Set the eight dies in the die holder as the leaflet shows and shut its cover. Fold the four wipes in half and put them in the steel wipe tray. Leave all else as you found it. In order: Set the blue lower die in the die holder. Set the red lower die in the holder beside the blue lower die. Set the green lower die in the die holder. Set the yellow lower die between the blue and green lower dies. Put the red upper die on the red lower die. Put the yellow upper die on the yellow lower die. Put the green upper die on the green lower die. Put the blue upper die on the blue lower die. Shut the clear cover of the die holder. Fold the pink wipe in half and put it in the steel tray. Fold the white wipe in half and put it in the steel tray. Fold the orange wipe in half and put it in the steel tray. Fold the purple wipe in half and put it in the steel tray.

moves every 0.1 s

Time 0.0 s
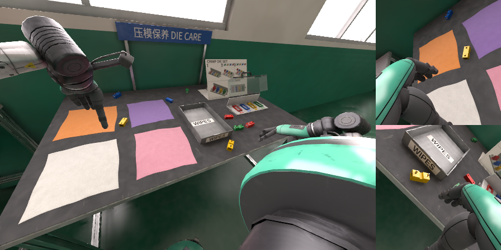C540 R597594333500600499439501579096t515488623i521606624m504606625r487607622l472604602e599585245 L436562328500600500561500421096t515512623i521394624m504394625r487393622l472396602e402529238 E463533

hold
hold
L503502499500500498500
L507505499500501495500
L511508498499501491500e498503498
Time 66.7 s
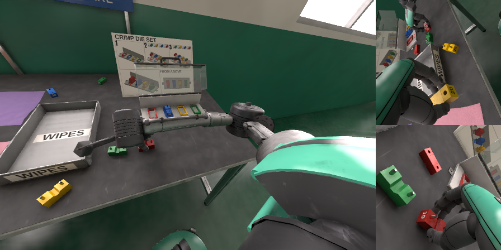C544 R473597318523597511458500591021t515529624i524564625m506565626r490541566l478539559e551559323 L383568254486597522415500447018t516470624i524438625m507438625r489457556l478458551e391541157 E463533

Rt504532486i497482494m499482491r500500497
Rt504536484i497481493m499481491l501500497
Rt504537483i498481492m499481490r500500497
Rt504536483m499481491r500500497l500500498
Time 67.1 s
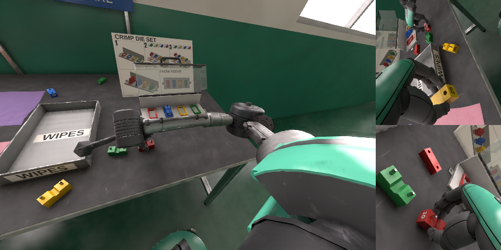C544 R473597318523597511458500591018t515530624i524562625m508563625r490540562l479539556e551559323 L383568254486597522415500447018t516470624i524438625m507438625r489457556l478458551e391541157 E463533

Rl500500498
Ri496482493r500500497l500500498
hold
R500493499r500501497l500501498
R500481500e497489504
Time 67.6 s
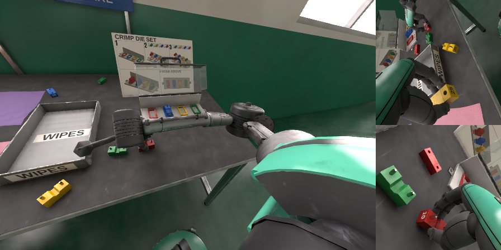C544 R473597318523597511458500591018t515530624i523563625m507563625r490540559l479540554e551559323 L383568254486597522415500447018t516470624i524438625m507438625r489457556l478458551e391541157 E463533

R500473501501498500500e499479507
R501471504501494500500i498481493r500501498l500501498e504477506
R501478507500490500500e512483503
R501488511499486500500
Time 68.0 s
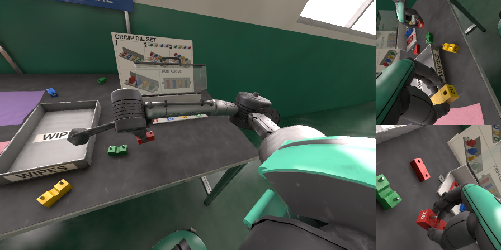C544 R473586320522597513451499587018t515530624i525562625m507563625r490542557l478541551e553551325 L383568254486597522415500447018t516470624i524438625m507438625r489457556l478458551e391541157 E463533

R502495513500484500500t505536483r499501499
R502497514500483500500
R501497513500483500500
R501498513500483500500
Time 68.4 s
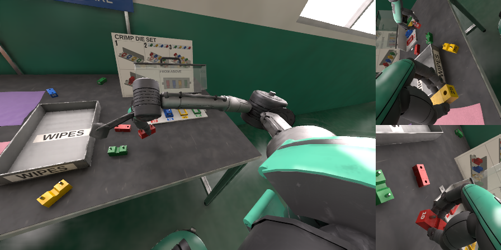C544 R473585326519597518431500572018t515530624i525562625m508563625r490542556l478541551e563548324 L383568254486597522415500447018t516470624i524438625m507438625r489457556l478458551e391541157 E463533

R502498514500483501500
R502497514500483501500
R502497514500483501500
R501497513500483500500
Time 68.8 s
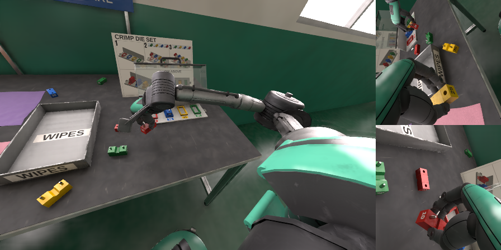C544 R473584332514597521415500553018t515530624i525562625m508563625r490542556l478541551e572546322 L383568254486597522415500447018t516470624i524438625m507438625r489457556l478458551e391541157 E463533

R501497513500483500500
R502498513500483500500
R502498514500483501500
R502497514500483501500
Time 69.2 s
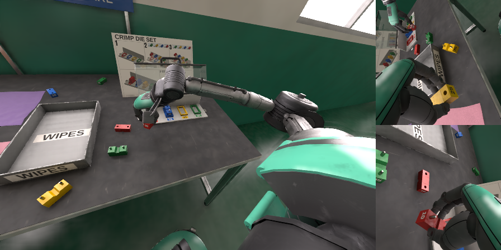C544 R474584338508597524405500530018t515530624i525562625m508563625r490542556l478541551e578545319 L383568254486597522415500447018t516470624i524438625m507438625r489457556l478458551e391541157 E463533

R502497514500483500500
R502497513500483500500
R501497513500483500500
R501497514500483501500
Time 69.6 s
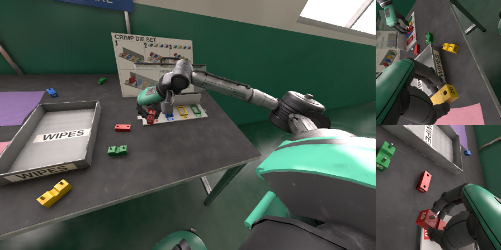C544 R474583344502597525400501506018t515530624i525562625m508563625r490542556l478541551e580544318 L383568254486597522415500447018t516470624i524438625m507438625r489457556l478458551e391541157 E463533

R501497514500483501500
R502498514500483500500
R501498514500483500500t506536483r500501500
R501498515500483500500
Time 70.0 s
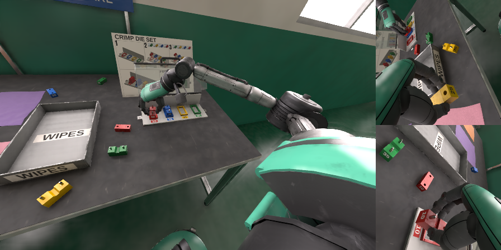C544 R474583350495597524402500481018t516530624i525562625m508563625r490543556l478541551e578545319 L383568254486597522415500447018t516470624i524438625m507438625r489457556l478458551e391541157 E463533

R498501521500486500500
R492507529
R490513529500498500500i495480492
R493517521
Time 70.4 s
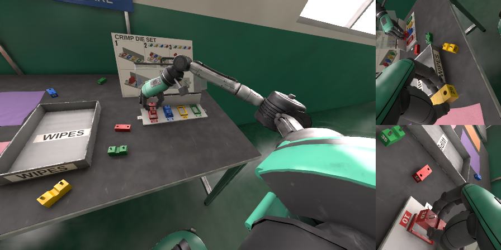C544 R471586360492597523405500469018t516530624i525563625m508563625r490543556l478541551e571548322 L383568254486597522415500447018t516470624i524438625m507438625r489457556l478458551e391541157 E463533

R497514510
R499506503
R500500500
hold
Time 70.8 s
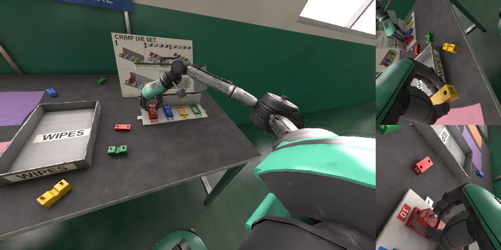C544 R470590363492597523405500469018t518530624i522563625m507562625r490543556l478541551e569549322 L383568254486597522415500447018t516470624i524438625m507438625r489457556l478458551e391541157 E463533

Rt502536483m498483492
R501499500500498499500
R501500500500494498500
R500500500501491498500 Lt505462481i498517493m498518492
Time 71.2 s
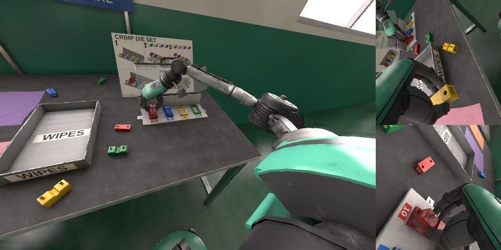C544 R471590363493597523406501465018t518530624i522563625m505561625r490543556l478541551e568549322 L383568254486597522415500447018t516470624i524438625m507438625r489457556l478458551e391541157 E463533

R499501499500491498500e492498503
R500501499500493498500
Rt501536483m500484493
hold
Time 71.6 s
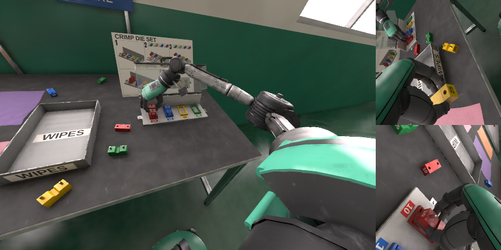C544 R471591363493597522410503456018t518530624i522563625m505561625r490543556l478541551e565549323 L383568254486597522415500447018t516469624i526437625m507436626r489457556l478458551e391541157 E463533

hold
R500500500500497499500t501536484m500483492
R500502500500495498500
R499504500
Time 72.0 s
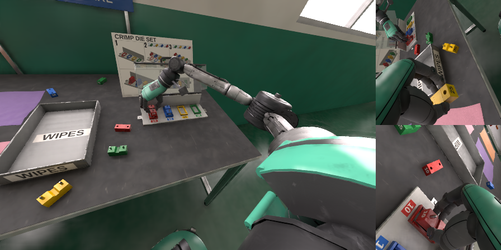C544 R470591363493597522412505453018t516530624i522563625m506562626r490543556l478541551e564549324 L383568254486597522415500447018t516469624i526437625m507436626r489457556l478458551e391541157 E463533

R500504499 Lt505463483i496517494
R501503499t501536483
R501503500
hold
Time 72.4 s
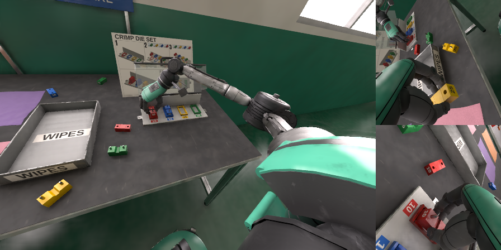C544 R470593363493597522412505452018t516530624i522563625m506562626r490543556l478541551e564549324 L383568254486597522415500447018t517469624i526437625m507437626r489457556l478458551e391541157 E463533

hold
Rt500536483
hold
R501500500t499527489i499484494m499487494
Rt499510497i500494498m500495498
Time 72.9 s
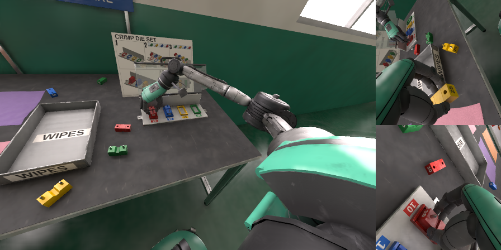C544 R470593363493597522412505452018t516530624i522563625m506562626r490543556l478541551e564550324 L383568254486597522415500447018t517469624i526437625m507437626r489457556l478458551e391541157 E463533

Rt500499500i500501500m500501500
Rt500499500i500501500
Rt500499500i500502500m500502500
Rt500499500i500503500m500502500
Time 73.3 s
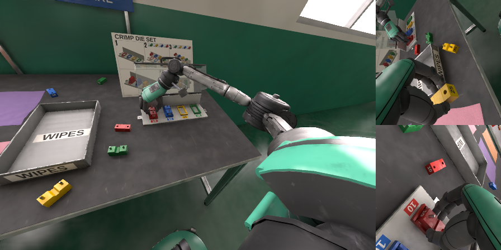C544 R470593363493597522412505452023t517527624i522565625m506564626r490543556l478541551e564550324 L383568254486597522415500447018t517469624i526437625m507437626r489457556l478458551e391541157 E463533

Rt500495500i500506500m500507500r500499501l500499501
Rt499490500i500513500m500511499r500500503l501498503
Rt499487500i501519500m500514499r500498506l501498505 Li495518493m498520490
Rt499491500i501510500r500499503
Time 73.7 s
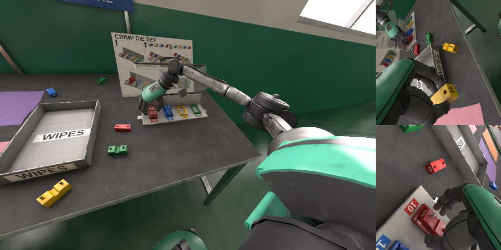C544 R471593363494597522412505452042t516519624i522578625m506574625r490542559l479539554e564550324 L383568254486597522415500447018t517469624i526437625m507437626r489457556l478458551e391541157 E463533

Ri501502500r500497504
Ri501497500r500498504l500500502 Li496519492m499518491
hold
Rl500500502
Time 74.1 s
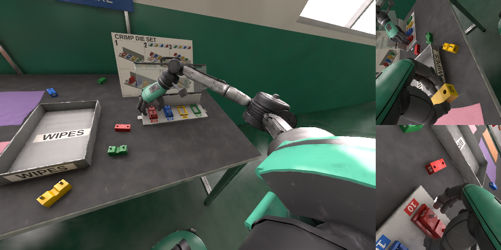C544 R470593363494597522412505452051t515514624i524580625m506580625r490539564l478539557e564550324 L383568254486597522415500447018t517470624i524436625m505438625r489457556l478458551e391541157 E463533

R500498499r500501502l500500502
R500493499 Li497520492m501516492
R501486499l501500502
R502479496
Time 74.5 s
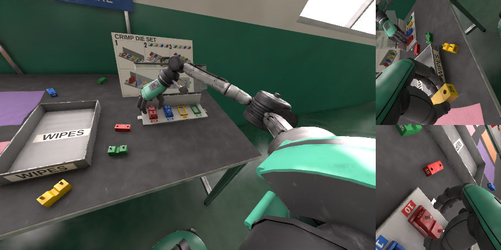C544 R471590363493597522412505452051t515514624i524580625m506580625r490540566l479539559e564549324 L383568254486597522415500447018t517470624i524437625m507437625r489457556l478458551e391541157 E463533

R503476492 Lt503463482m499518491
R502479488500505500500
R499484485501510500500
R496491485501513500500
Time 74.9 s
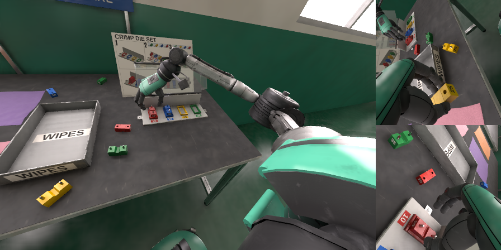C544 R471582358496597524408506461051t515514624i524580625m506580625r490540566l479539560e567546323 L383568254486597522415500447018t517470624i524437625m507437625r489457556l478458551e391541157 E463533

R494497485500515501500
R494500486500516501500
R494500486500516500500e505495499
R494499486500516500500
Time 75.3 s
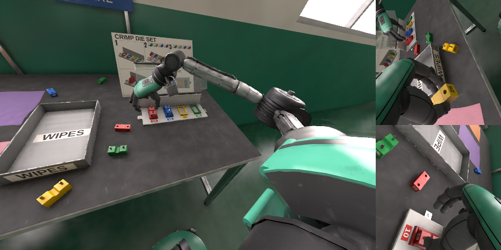C544 R468582352501597524402505483051t515514624i524580625m506580625r490540566l479539560e570545322 L383568254486597522415500447018t517470624i524437625m507437625r489457556l478458551e391541157 E463533

R494499486500516501500 Lt502463483i497519493
R494500486501516501500
R494501487501516500500
R493500486500516500500
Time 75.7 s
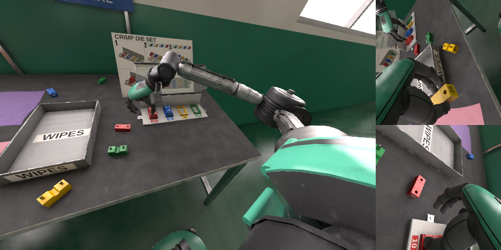C544 R466582346506597525400504506051t515514624i524580625m506580625r490540566l479539560e570544323 L383568254486597522415500447018t517470624i525437625m507437625r489457556l478458551e391541157 E463533

R493500486500517501500
R494500486501517501500
R494500486501516500500
R494500486500516500500
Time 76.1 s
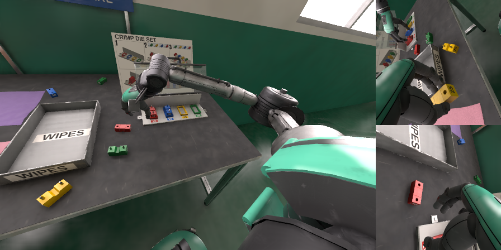C544 R463582340511597523405503530051t515514624i524580625m506580625r490540566l479539560e566545324 L383568254486597522415500447018t517470624i525437625m507437625r489457556l478458551e391541157 E463533

R494500486500516500500
R494500486501517500500
R494499486501517500500e481499504
R493500486500516500500
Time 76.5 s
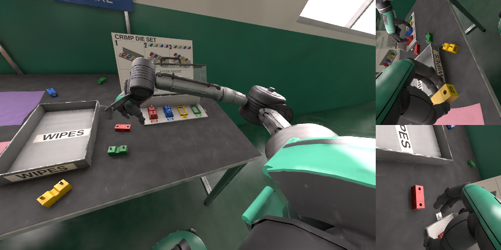C544 R461582335516597521415503552051t515514624i524580625m506580625r490540566l479539560e559546325 L383568254486597522415500447018t517470624i525437625m507437625r489457556l478458551e391541157 E463533

R493500486500516500500
R494501486500516500500
R494499486501516501500
R494499486501516500500
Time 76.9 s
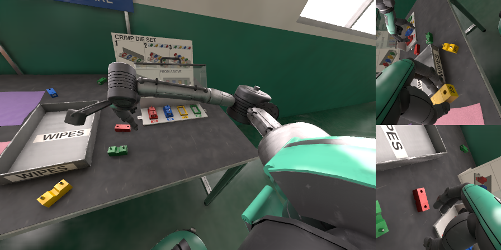C544 R458582329519597517430501571051t515514624i524580625m506580625r490540566l479539560e549547326 L383568254486597522415500447018t517470624i525437625m507437625r489457556l478458551e391541157 E463533

R494500486501516500500
R494501487500516500500
R494500487500516500500e474500498
R494500486500516500500e474494498
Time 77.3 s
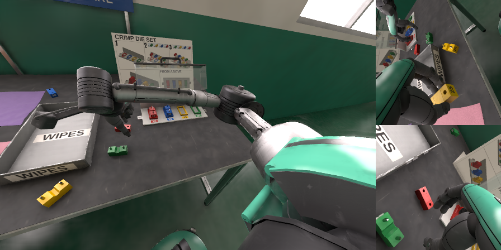C544 R456582323523597512448501586051t515514624i524580625m506580625r490540566l479539560e539548326 L383568254486597522415500447018t517470624i525437625m507437625r489457556l478458551e391541157 E463533

R494500486501516500500e475489498
R494500486501516500500e475489497
R494500486500516500500e475490496
R494505485500514500500e477488496 Lt501463483
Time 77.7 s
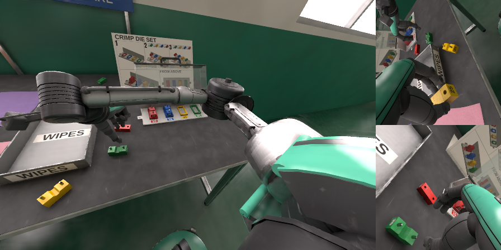C544 R453583317524597508470500595051t515514624i524580625m506580625r490540566l479539560e528544324 L383568254486597522415500447018t517470624i525437625m507437625r489457556l478458551e391541157 E463533

R493510484500512500500e479485495
R494514484500507500500e483487495
R495515485e488491496
R498511491e493496498
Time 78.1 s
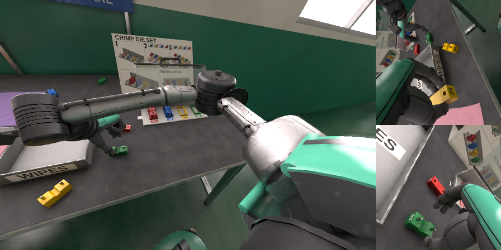C544 R451589311525597506478500598051t515514624i524580625m506580625r490540566l479539560e521539323 L383569254486597522415500447018t514470624i525438625m507437625r489457556l478458551e391541157 E463533

Lt505463483i497517494
hold
Lt506463483m498520490
hold
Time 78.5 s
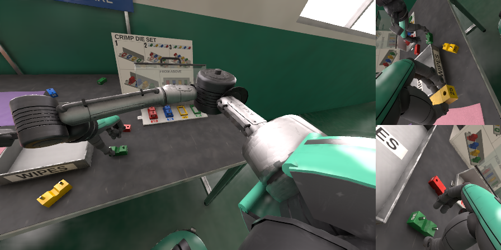C544 R451589311525597506478500598051t515514624i524580625m506580625r490540566l479539560e520538322 L383568254486597522415500447018t514470624i525438625m507437625r489457556l478458551e391541157 E463533

hold
R500504500
R500509500e500497500
R501513500e499493500
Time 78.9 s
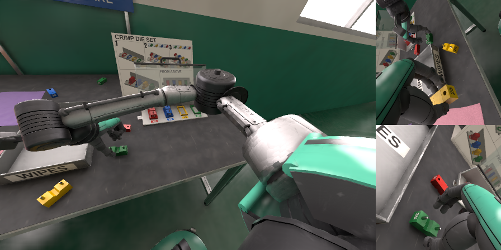C544 R451592311525597506478500598051t515514624i524580625m506580625r490540566l479539560e520538322 L383568254486597522415500447018t515470624i525438625m507437625r489457556l478458551e391541157 E463533

R501514500e499491500
R501513500e499493500
R501509500e499494500
R501505500
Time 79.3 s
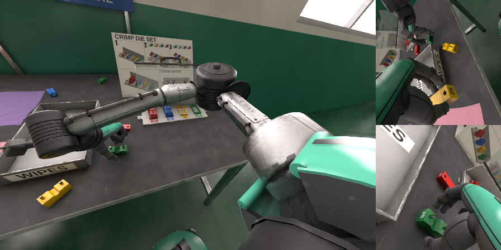C544 R451596311525597506478500598051t515514624i524580625m506580625r490540566l479539560e520535322 L383568254486597522415500447018t515470624i525438625m507437625r489457556l478458551e391541157 E463533

hold
Lt506463483i496518493
hold
Rt500503500i500497500m500498500
